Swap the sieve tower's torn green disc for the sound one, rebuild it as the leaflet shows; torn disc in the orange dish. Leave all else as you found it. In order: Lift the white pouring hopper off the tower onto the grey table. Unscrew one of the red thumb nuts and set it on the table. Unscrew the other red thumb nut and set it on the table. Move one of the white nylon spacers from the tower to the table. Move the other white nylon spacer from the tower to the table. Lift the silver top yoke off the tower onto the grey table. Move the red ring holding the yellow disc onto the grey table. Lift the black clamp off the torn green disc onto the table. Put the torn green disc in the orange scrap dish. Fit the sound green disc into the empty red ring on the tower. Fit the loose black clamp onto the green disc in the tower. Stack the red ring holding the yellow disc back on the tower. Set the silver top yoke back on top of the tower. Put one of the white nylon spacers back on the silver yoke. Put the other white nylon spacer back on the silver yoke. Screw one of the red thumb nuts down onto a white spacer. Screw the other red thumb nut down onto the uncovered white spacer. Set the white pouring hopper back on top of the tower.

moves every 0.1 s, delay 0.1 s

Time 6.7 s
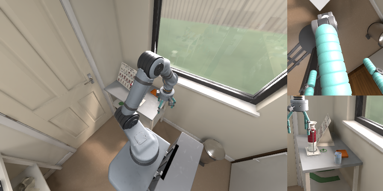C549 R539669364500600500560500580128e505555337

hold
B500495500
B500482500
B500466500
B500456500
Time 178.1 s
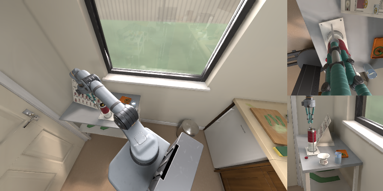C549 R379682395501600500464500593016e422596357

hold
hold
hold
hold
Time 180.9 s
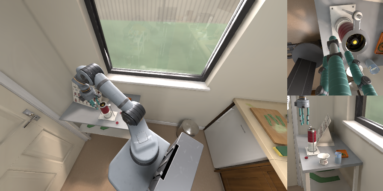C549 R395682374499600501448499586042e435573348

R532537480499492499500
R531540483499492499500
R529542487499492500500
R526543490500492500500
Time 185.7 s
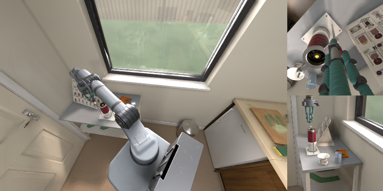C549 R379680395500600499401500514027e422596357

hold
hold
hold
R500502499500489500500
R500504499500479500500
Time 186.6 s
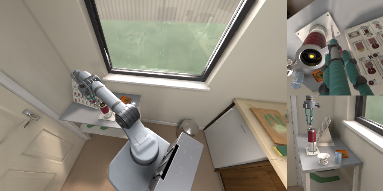C549 R378684395500600500400500494027e422598357

R500505500
R500503500500504500500
R500501500500524500500
R500501501500545500500
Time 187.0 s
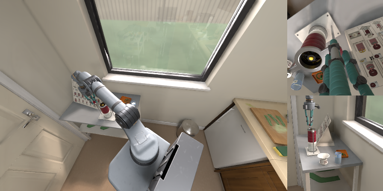C549 R378686395500600500400500496028e422599357

R500501500500556500500
R500501500500558500500
R500501501500557500500e501500501
R500501501500558500500
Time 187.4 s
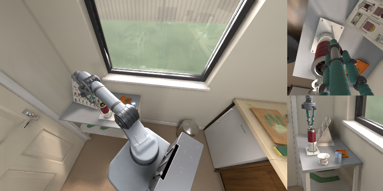C549 R378686395500600500425500566027e421598357

R500501501500558500500
R500501500499558499500
R500501500499557499500
R500501500499557500500
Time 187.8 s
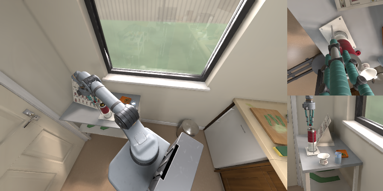C549 R378687395500600500514500599027e421597357

R500501501499557500500
R500501501499558499500
R500501501499557500500
R500501501499557500500
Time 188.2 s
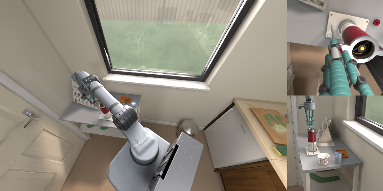C549 R378687395500600500578500563027e420597356

R500501501499557500500
R500501501499557500500
R500501501499557500500e501501501
R500501501499557500500
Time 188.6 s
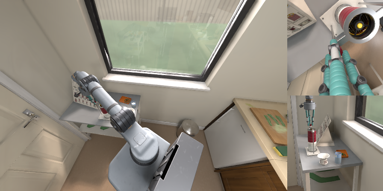C549 R378687395500600500598500481027e419596355

R500501501499557500500
R500501501499558500500
R500501501499558500500
R500501501499558500500
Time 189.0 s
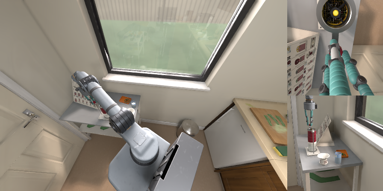C549 R378687395500600500550500413027e418596355

R500501501499557500500
R500500501499557500500
R500500501499557500500
R500500501499553500500
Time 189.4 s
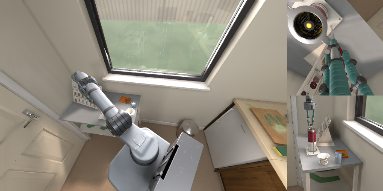C549 R378687395500600500466500406027e417597353

R500500501500534500500
hold
R500500501499502500500
hold
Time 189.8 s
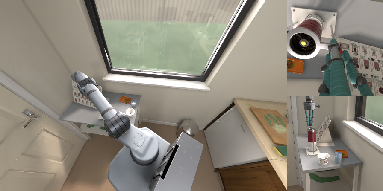C549 R378687395500600500424500435027e416598352

hold
R500500501500475500510
R500500501500450500500
R501500501500441500500
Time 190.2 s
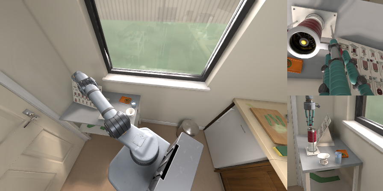C549 R378687395500600501442501419032e417598353

R501500500499441500500
R500499499500441501500
R499500499500442501500
R499500499500442500500
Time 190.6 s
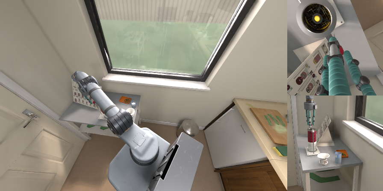C549 R379687395500600500527500404038e418596354

R500500500500442500500
R501500500500442500500
R500500500500441501500
R500500500500441501500
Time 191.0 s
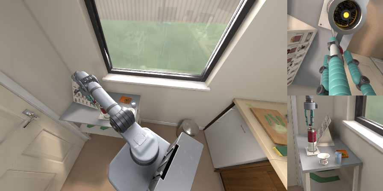C549 R379687395500600500586500449038e419596355

R500500500500442500500
R500500500500442500500
R500501500500443500500
R500500500500442500500
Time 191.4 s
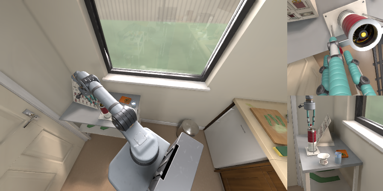C549 R378687395500600500594500535038e420596356

R500500500500441500500
R500500500500441500500
R500500500500441500500
R500500500500441500500
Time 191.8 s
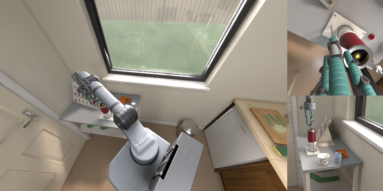C549 R378687395500600500522500598038e421598357

R501500500500442500500
R500500500500442500500
R500500500500442500500
R500500500500443500500
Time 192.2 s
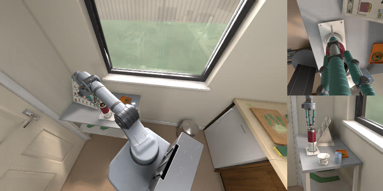C549 R378687395500600500447500585038e421598357

R500500500500449500484
R500500500500490500500
R500500500500535500500
R500500500500556500500e501501501
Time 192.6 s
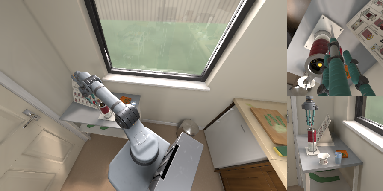C549 R378687395500600500409500542031e421599357

R500500501500559500500
R500500501500558500500
R500500501500558500500
R500500501499559500490
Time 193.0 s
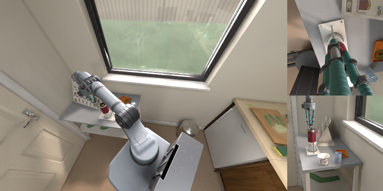C549 R378687395500600500484500599029e421598357

R500500501499558500500
R500500501500558500500
R500500501500558500500
R500500501499558500500
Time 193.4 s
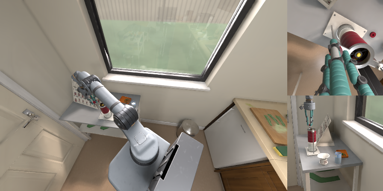C549 R378687395500600500566500575029e420597356

R500500501499558500500
R500500501499559500500
R500500501500558500500
R500500501500558499500
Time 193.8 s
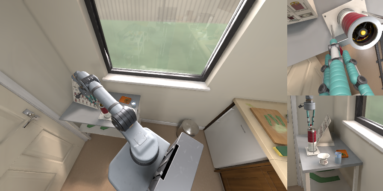C549 R378687395500600500600500508029e420596356

R500500501499558500500
R500500501500558500500e499500501
R500500501500558499500
R500500501499558500500
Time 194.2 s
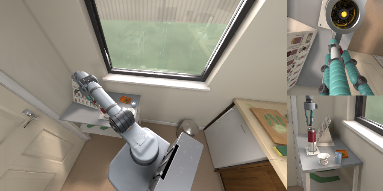C549 R378687395500600500569500428028e419596355

R500500501500558500500
R500500501500559500500
R500500501500558500500
R500500501500558499500
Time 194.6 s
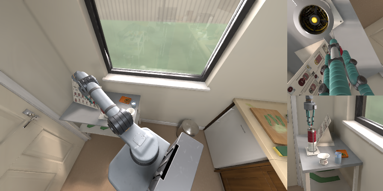C549 R378687395500600500477500403028e417597354

R500500501499555499500
R500500501499535500500
hold
hold
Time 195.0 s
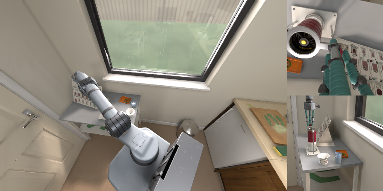C549 R378687395500600500425500434028e417598353

R500500501500500500500
hold
hold
R500500501500475500510
R500500501500450500508
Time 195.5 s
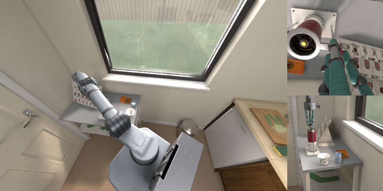C549 R378687395500600500423500436028e417598353

R500500501500440500500
R500500500500441500500
R500500499500442501500
R500500499500441501500
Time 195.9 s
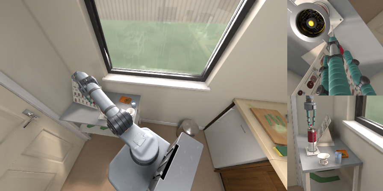C549 R378687395500600500493500400039e418597354

R500500500500441500500
R500500500500442500500
R500500500500442500500
R500500500500441501500
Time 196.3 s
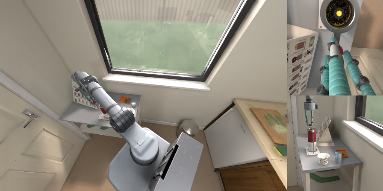C549 R378687395500600500573500432037e419597355

R500500499500441501500
R500500500500442500500
R500500500500442500500
R500501500500441500500
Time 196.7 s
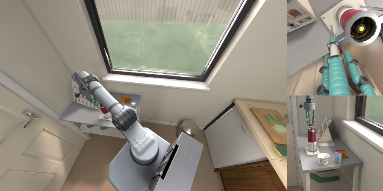C549 R378687395500600501599500513037e420597356

R500500500500441500500
R500500500500442500500
R500500500500442500500
R500500500500442500500
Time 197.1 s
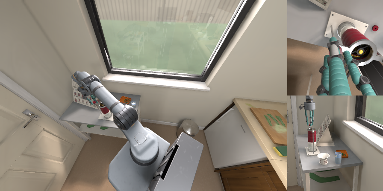C549 R378687395500600500543500590037e421598357

R500500500500442500500
R500500500500442500500
R500500499500441500500
R501500500500441500500
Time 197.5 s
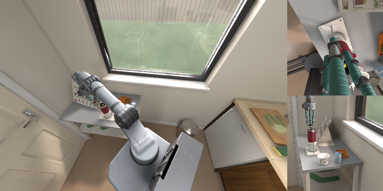C549 R378687395500600500468500595037e421598357

R500500500500442500500
R500500500500449500485
R500500500500490500500
R500500500500535500500
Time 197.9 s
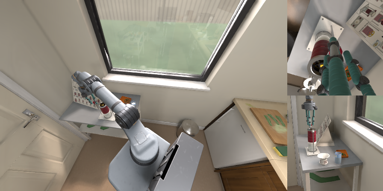C549 R378687395500600500407500537035e421599357

R500500500500555500500e501501501
R500500501500559500500
R500500501499559500500
R500500501499560500500
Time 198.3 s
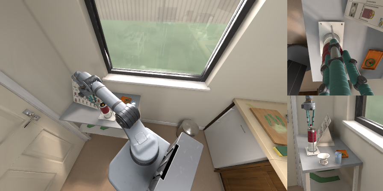C549 R378687395500600500462500593028e421599357

R500500501500558500490
R500500501500558500500
R500500501500559499500
R500500501500558499500
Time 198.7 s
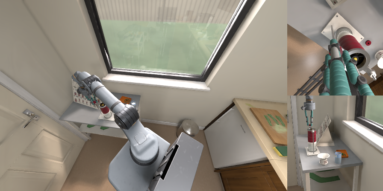C549 R378687395500600500548500588028e420598357

R500500501500559500500
R500500501500558500500
R500500501499558500500
R500500501499558500500
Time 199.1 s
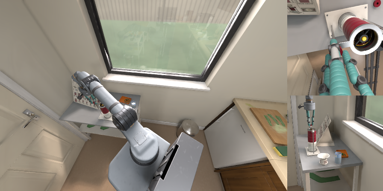C549 R378687395500600500596500529028e420597356

R500500501499558499500
R500500501499559499500
R500500501500558500500e500499500
R500500501500558500500
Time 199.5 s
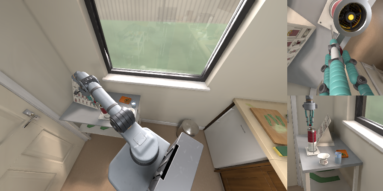C549 R378687395500600500583500444028e419597355

R500500501500559500500
R500500501500559499500
R500500501500559499500
R500500501500558500500
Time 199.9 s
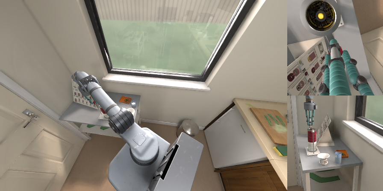C549 R378687395500600500510500400028e418597355

R500500501500558500500
R500500501499554499500
R500500501499534500500
R500500501500512500500
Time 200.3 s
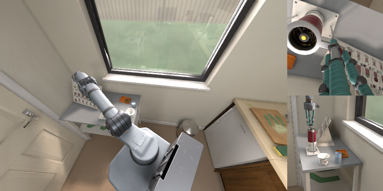C549 R378687395500600500431500428028e417598353

hold
hold
R500500501500475500510
R500500501500450500509
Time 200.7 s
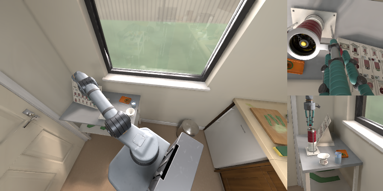C549 R378687395500600500423500436028e417598353

R500500501500441500500
R500500500500441500500
R500500499500442501500
R500500499500441501500
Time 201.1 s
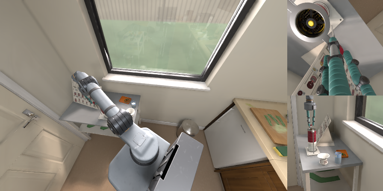C549 R378687395500600500493500400037e418597354

R500500500500442500500
R500500500500442500500
R500500499500441500500
R500500500500441501500
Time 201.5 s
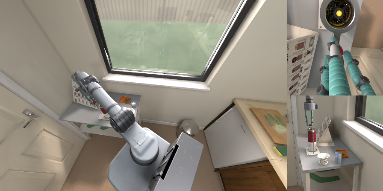C549 R378687395500600500573500431037e419597355

R500500500500442501500
R500500500500442500500
R500500500500441500500
R500500500500442500500
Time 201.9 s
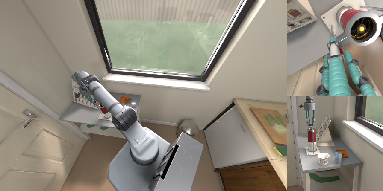C549 R378687395500600500597500524037e420597356

R500500500500442500500
R500500500500441500500
R500500500500442500500
R500500500500442500500
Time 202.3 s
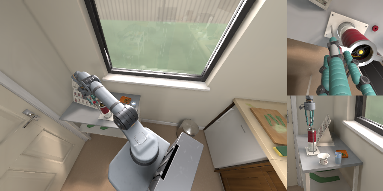C549 R378687395500600500552500585037e421598357

R501500500500442500500
R501500499500442500500
R500500499500441500500
R500500500500442500500
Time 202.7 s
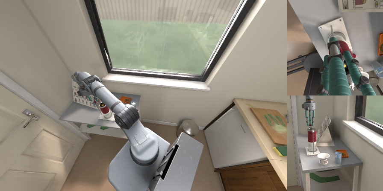C549 R378687395500600500467500594037e421598357

R500501500500442500500
R500500500500450500485
R500500500500490500500
R500500500500535500500
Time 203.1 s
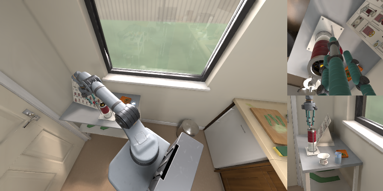C549 R378687395500600500408500539037e422599357

R500500500500555500500e501501501
R500500501499558500500
R500500501499558500500
R500500501500559500500
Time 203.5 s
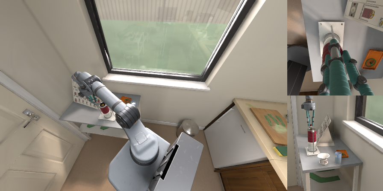C549 R378687395500600500452500588028e422599357

R500500501500559499490
R500500501500559499500
R500500501500558500500
R500500501500558500500
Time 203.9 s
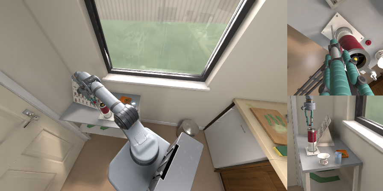C549 R378687395500600500538500592028e421598357

R500500501500559499500
R500500501500559499500
R500500501500558500500
R500500501500558500500
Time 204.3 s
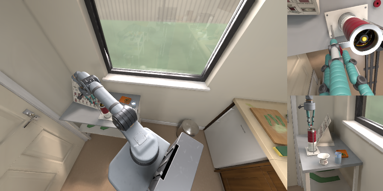C549 R378688395500600500596500529027e420597356

R500500501500558500500e500500501
R500500501499559500500
R500500501499558500500
R500500501499558499500
